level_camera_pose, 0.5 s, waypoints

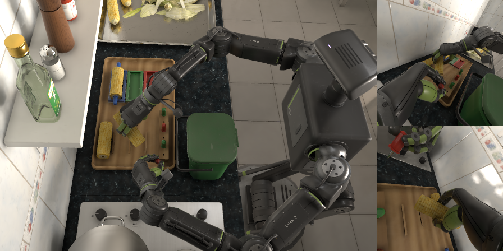R -128 1120 655, -28 96 10, -68 -12 -72, 39, tips 15 23 124, 23 77 125, 7 77 125, -10 43 56, -22 42 51. L -26 1074 506, 42 62 67, 83 4 -56, 8, tips 15 -34 124, 23 -55 125, 6 -59 125, -10 -43 56, -22 -42 51. Base. Camera 1227, 6 86 51, 100 -7 0
R468780414472596510432488428039t500500500i500500500m500500500r500500500l500500500 L493768376542562567583504444008t500500500i500500500m500500500r500500500l500500500 B500500500

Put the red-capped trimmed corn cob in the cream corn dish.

R475773417455586522474511404024t503532489i499485497m499485496l501499501 L482753382546537581585507448000t500484494i499506498m500511495l501500500
